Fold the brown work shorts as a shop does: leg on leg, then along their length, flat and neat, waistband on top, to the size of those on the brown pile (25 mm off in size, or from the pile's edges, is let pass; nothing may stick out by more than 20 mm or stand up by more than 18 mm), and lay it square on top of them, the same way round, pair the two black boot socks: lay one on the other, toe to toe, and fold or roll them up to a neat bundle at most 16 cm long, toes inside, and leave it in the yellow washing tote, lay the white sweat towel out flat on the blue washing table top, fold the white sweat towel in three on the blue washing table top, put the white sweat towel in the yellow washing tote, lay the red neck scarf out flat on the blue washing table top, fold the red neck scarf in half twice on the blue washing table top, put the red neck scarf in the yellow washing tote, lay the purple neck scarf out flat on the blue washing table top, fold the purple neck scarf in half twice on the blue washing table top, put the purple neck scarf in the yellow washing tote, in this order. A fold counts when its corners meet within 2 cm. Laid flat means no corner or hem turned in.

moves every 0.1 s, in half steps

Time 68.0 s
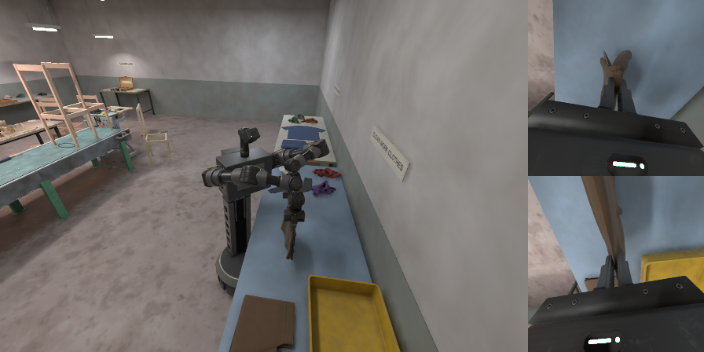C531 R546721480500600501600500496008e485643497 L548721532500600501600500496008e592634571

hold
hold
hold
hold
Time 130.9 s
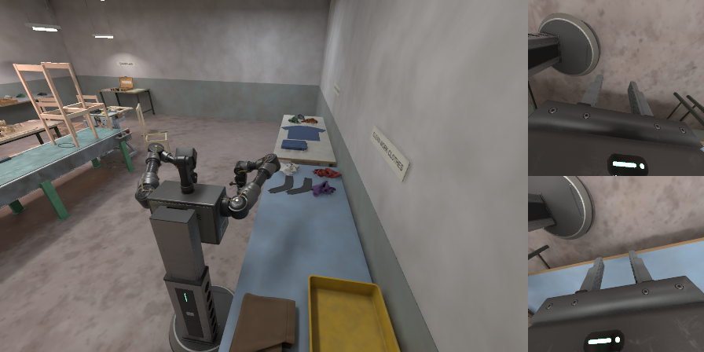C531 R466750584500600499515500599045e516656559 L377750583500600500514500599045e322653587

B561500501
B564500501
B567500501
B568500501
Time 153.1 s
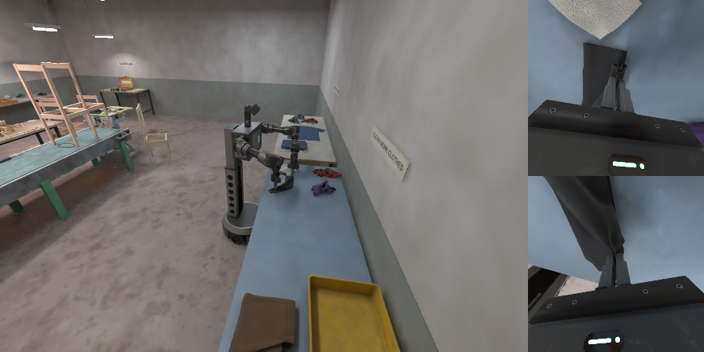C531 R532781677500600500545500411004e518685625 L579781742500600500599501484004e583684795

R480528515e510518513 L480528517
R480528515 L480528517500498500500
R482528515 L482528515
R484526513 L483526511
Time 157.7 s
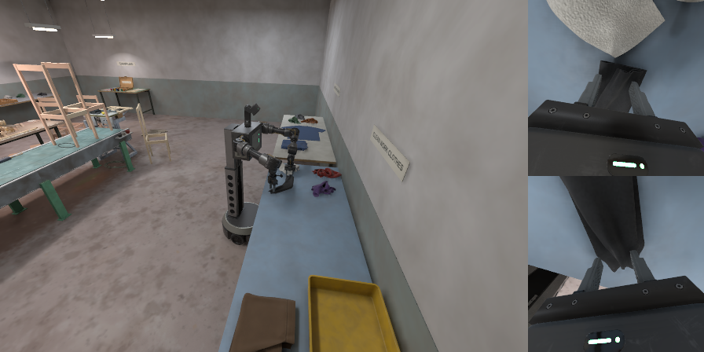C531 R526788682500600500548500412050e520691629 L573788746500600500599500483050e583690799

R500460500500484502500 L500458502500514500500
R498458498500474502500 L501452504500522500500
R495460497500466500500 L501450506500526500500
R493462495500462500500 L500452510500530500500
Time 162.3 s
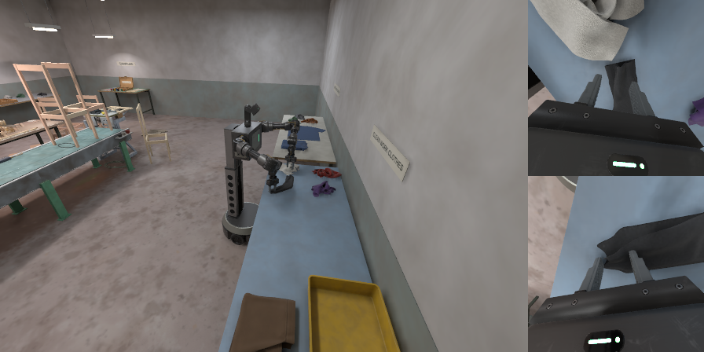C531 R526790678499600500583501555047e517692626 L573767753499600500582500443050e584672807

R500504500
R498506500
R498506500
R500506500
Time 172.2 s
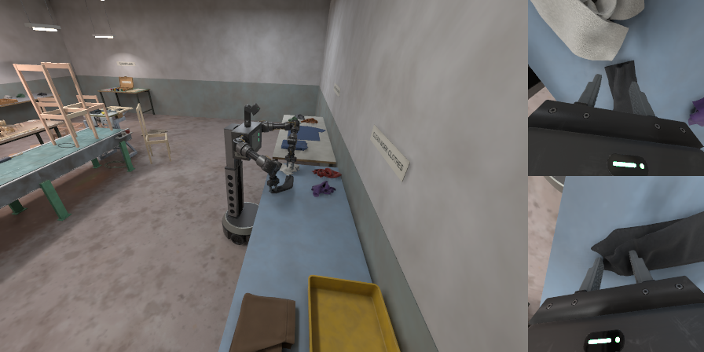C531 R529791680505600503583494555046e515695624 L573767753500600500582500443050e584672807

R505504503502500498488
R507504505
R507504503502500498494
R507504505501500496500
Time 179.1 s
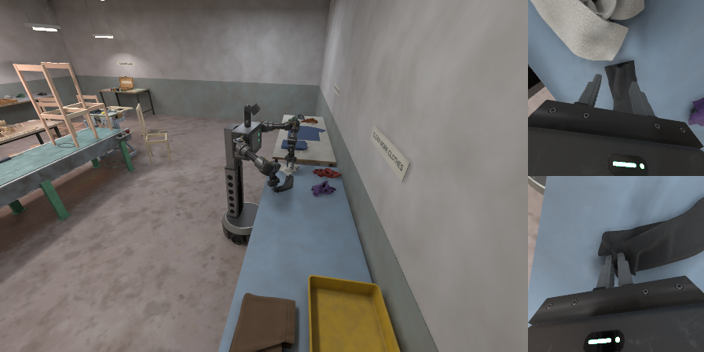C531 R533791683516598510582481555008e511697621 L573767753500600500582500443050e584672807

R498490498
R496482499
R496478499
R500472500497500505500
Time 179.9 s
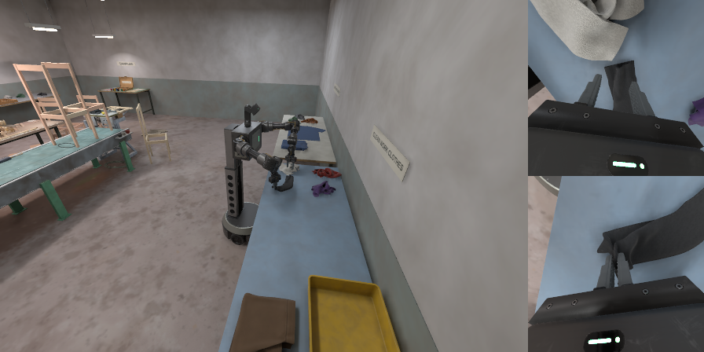C531 R534782683508600505583490555007e518688625 L573767753499600500582500443050e584672807

R520486513490500516500
R521492515489500518500
R521498515487500518500
R523500515485500521500e549478569
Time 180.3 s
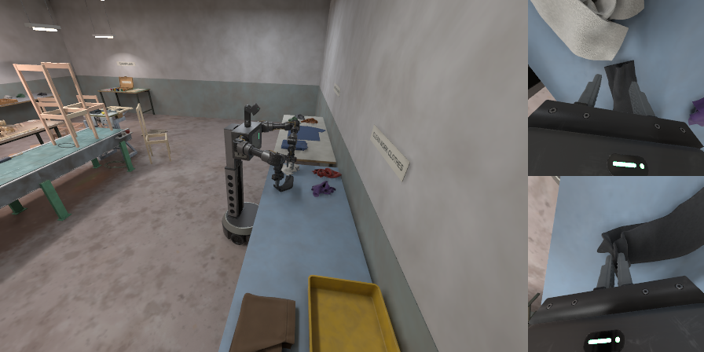C531 R538781686496600498583505555007e527685636 L573767753500600500582500443050e584672807

R523500515487500520500e550470573
R523500517487500518500e544474574
R523502517487500518500e541478577
R521506515487500518500e537486577
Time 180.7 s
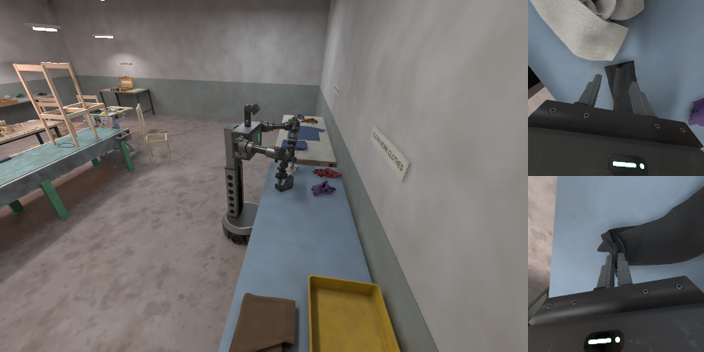C531 R542781689482598488581522554007e536680651 L573767753499600500582500443050e584672807

R523504515487500518500e532494576
R518510513488500516500
R516518514490500516495
R516518510490500514500
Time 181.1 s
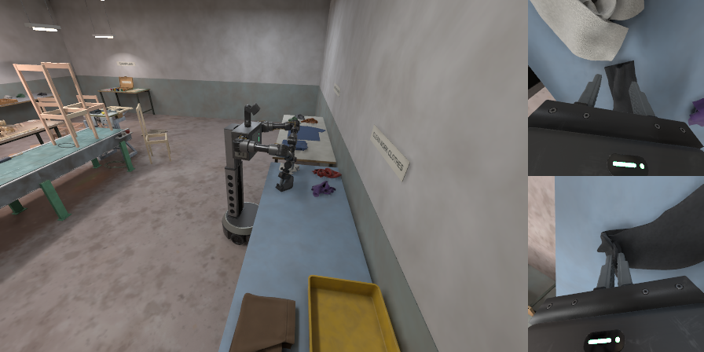C531 R547783692470593480578536552007e542681666 L573767753500600500582500443050e584672807

R513518508492500511500
R509516507493500507500
R505512505495500505500
R502508502497500505500
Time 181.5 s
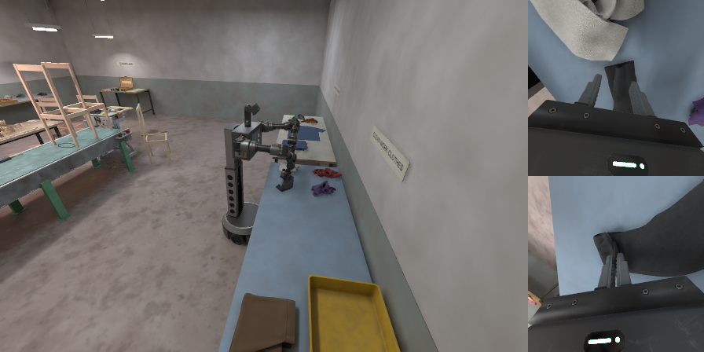C531 R549786694464590476575544550005e544685675 L573767753499600500582500443050e584672807

R502504500
R502502500
hold
hold
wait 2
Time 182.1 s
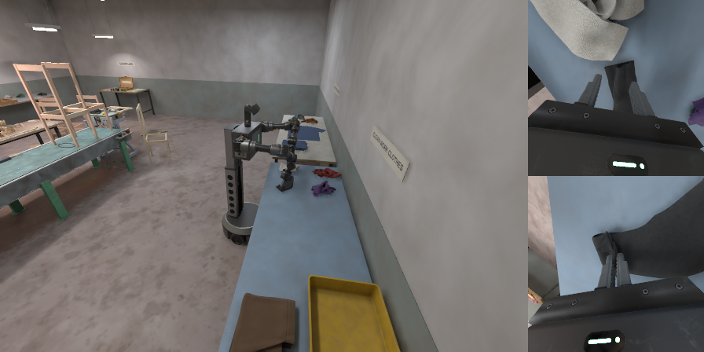C531 R549787694463589475575545549005e544686676 L573767753499600500582500443050e584672807

R502502500502500498500
R504504499503500495500
R506504499505500493507
R508504499507500491500
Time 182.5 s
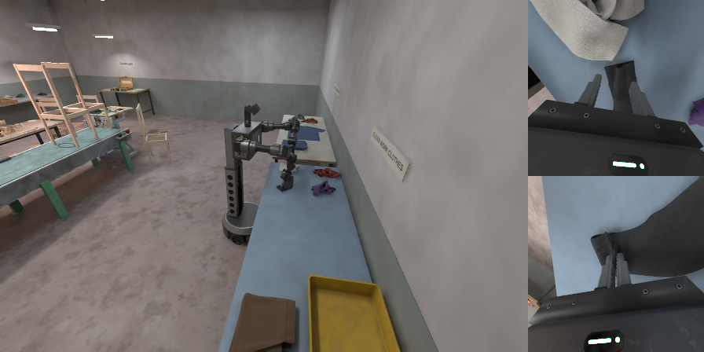C531 R550788694466591478576541551005e543685674 L573767753499600500582500443050e584672807

R508504499508500487510
R508502501510500484508
R507500505512500484511
R509498507513500482500
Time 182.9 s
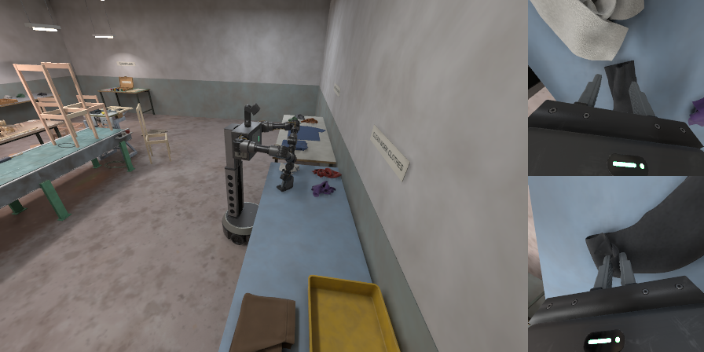C531 R552788694476596485580528553014e542684666 L573767753499600500582500443050e584672807

R511500508513500480513
R521500515511500482500
R530502522510500486500
R536502525510500488500 L500500500
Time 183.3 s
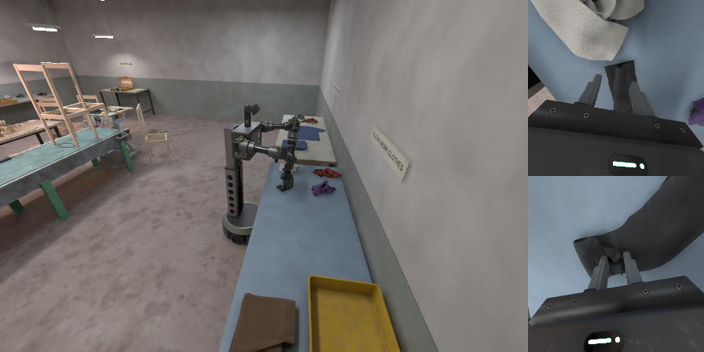C531 R557788697488599492582515555027e540683661 L573767753500600500582500443050e584672807

R536500525508500489500
R532494521505500491500
R527488520503500493504
R518476513503500493500
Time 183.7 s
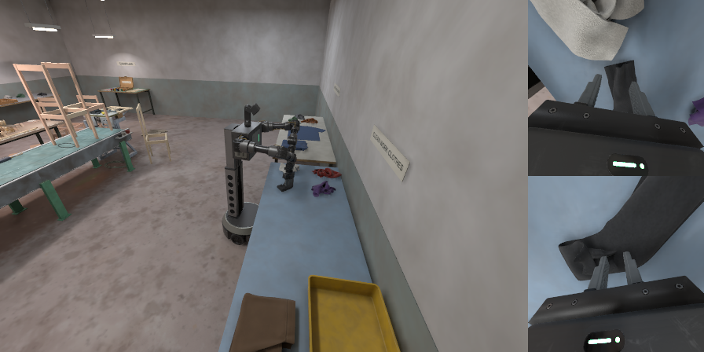C531 R563787702494600496583508555027e540683662 L573767753499600500582500443050e584672807

R507468507505500495506
R496464499503500495500
R489464496503500495503e491468481
R487466494
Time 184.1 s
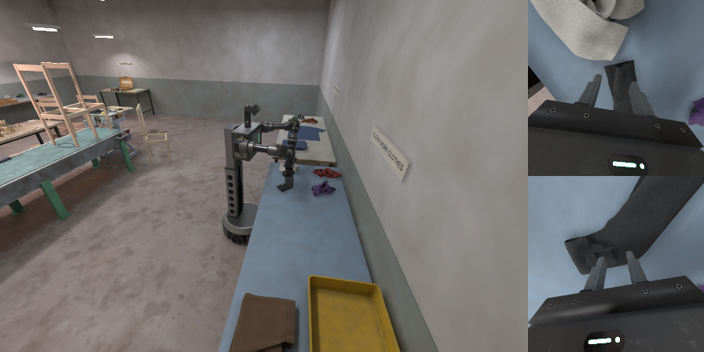C531 R563780701498600498583503555036e539678659 L573767753499600500582500443050e584672807

R485466492502500498503
R483466493504500497500
R476474490503500495505
R471484486503500495500
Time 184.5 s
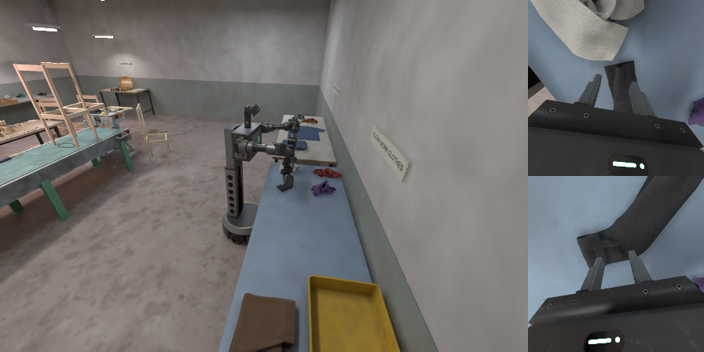C531 R558773700500600500583500555044e536673653 L573767753499600500582500443050e584672807

R471494482503500495504
R469500481503500495500
R469502481503500495500
R471504480
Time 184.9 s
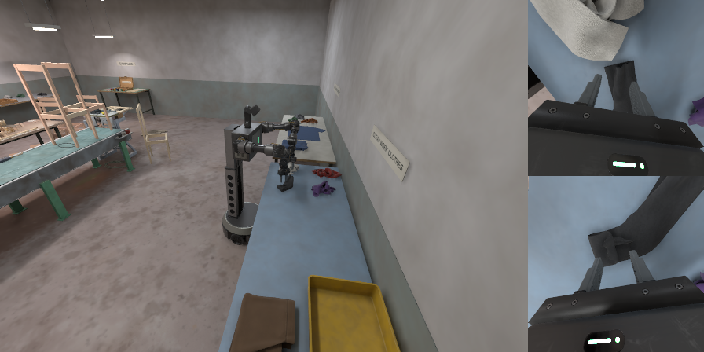C531 R552773696504600502583496555048e533673646 L573767753499600500582500443050e584672807

R473504480502500498505
R475502482502500498500
R477502485502500498500
R482504489502500498500
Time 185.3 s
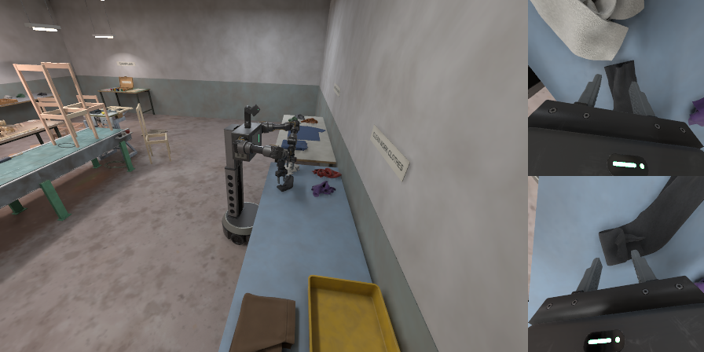C531 R547774692506600503583494555053e529673640 L573767753499600500582500443050e584672807

R487504492
R491502495
R495500497
hold
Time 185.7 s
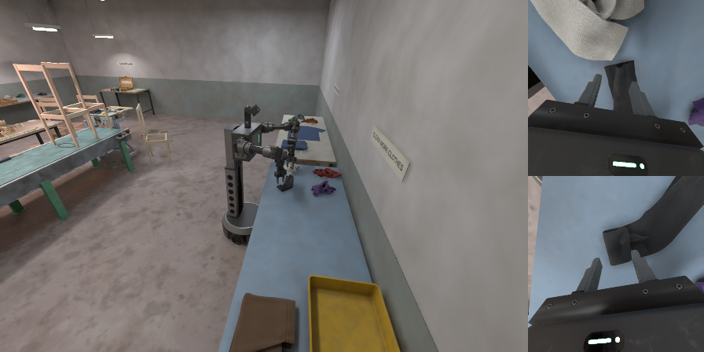C531 R545774691506600504583493555053e528674638 L573767753499600500582500443050e584672807

hold
hold
R500502500502500498500
R500504498502500498490
R498510498502500498500
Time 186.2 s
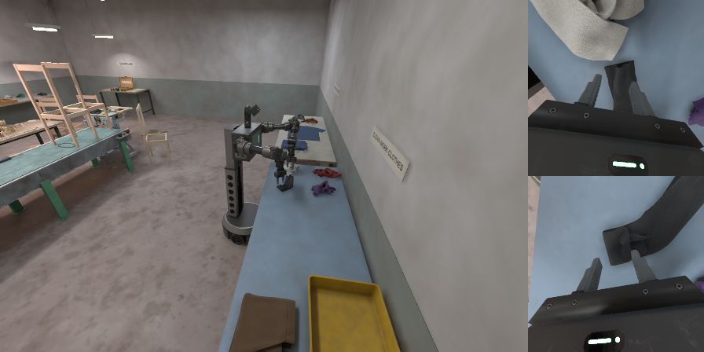C531 R546775691507600505583492555053e527674637 L573767753499600500582500443050e584672807

R496514499503500495475
R496520499505500493500
R496526499505500491475
R498532498507500491500
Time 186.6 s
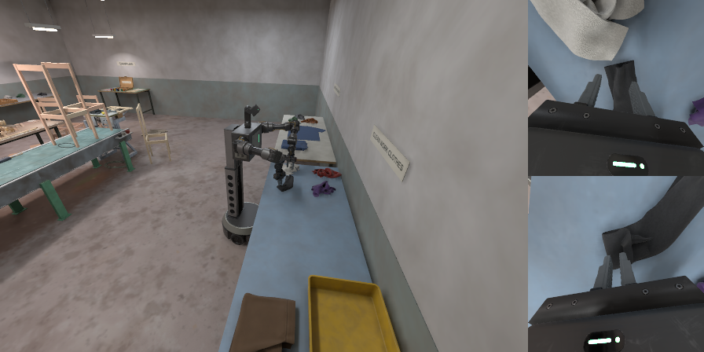C531 R545779691512599508583486555013e526679634 L573767753500600500582500443050e584672807

R500536500507498491494
R502536502505500493500
R505536503503500495494
R509530507
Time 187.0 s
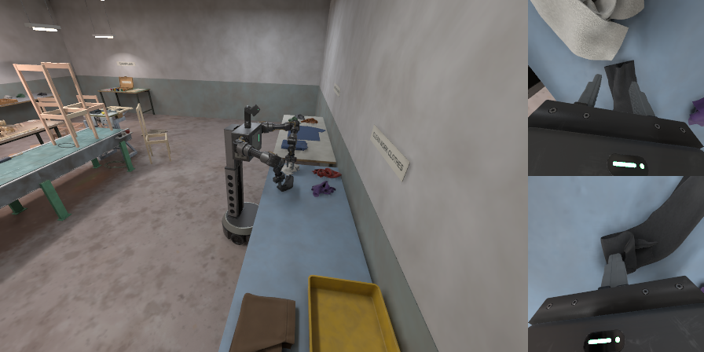C531 R546787691516598511582481554000e524687632 L573767753500600500582500443050e584672807

R516524510500500500500
R523512517496500503500
R527506520497500505500
R530502522495500507500
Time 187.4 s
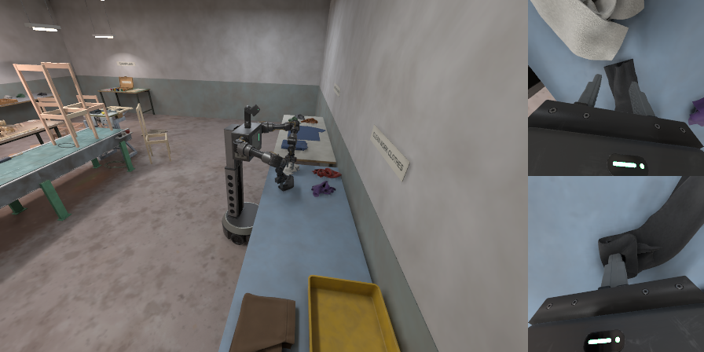C531 R550789694514599509582483555000e527689636 L573767753500600500582500443050e584672807

R529502520495500509500
R530502522493500509500e532490550
R529502520493500509500e531492552
R529500520492500511500e531494558
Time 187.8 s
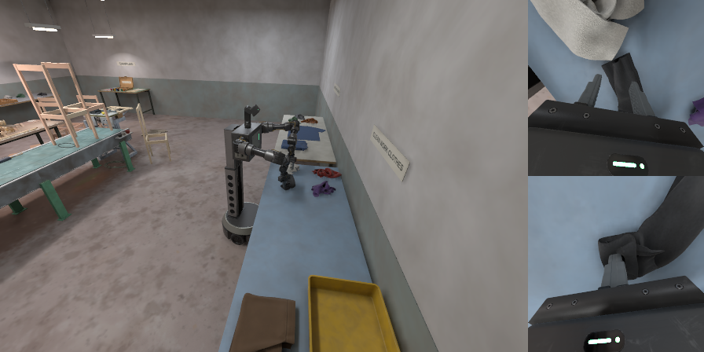C531 R556790698506600505583492555000e533688646 L573767753500600500582500443050e584672807

R529498520492500511500e527496552
R527492518493500509500e521494545
R523484515495500507510e516486536
R514474510498500502507e511480518
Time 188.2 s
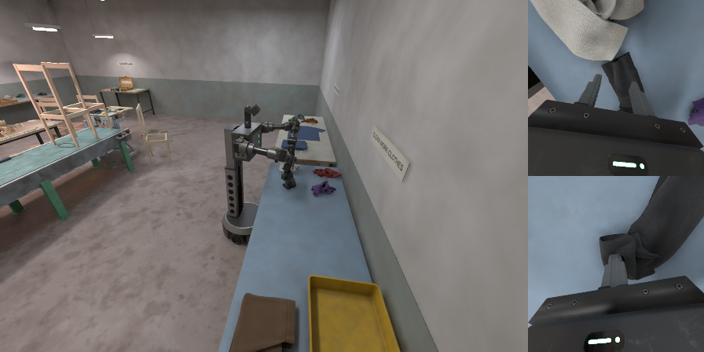C531 R562787702500600500583500556000e538686655 L573767753499600500582500443050e584672807

R505468503500500500512e502472502
R495462497e495472493
R491464493500500500513
R486466490
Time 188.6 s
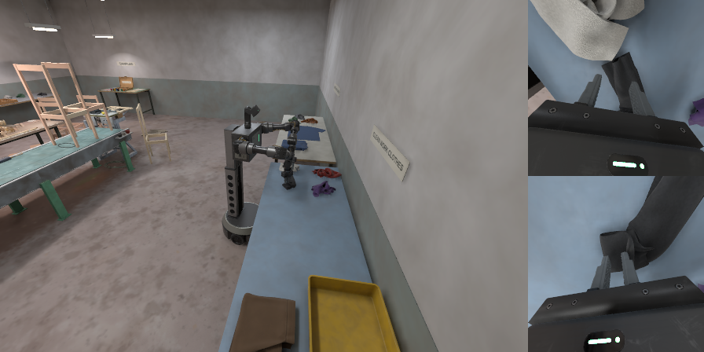C531 R561780701500600501583499555020e537681654 L573767753500600500582500443050e584673807

R482468489500500500509
R477474485
R473480482500500500510
R473488480502500498500
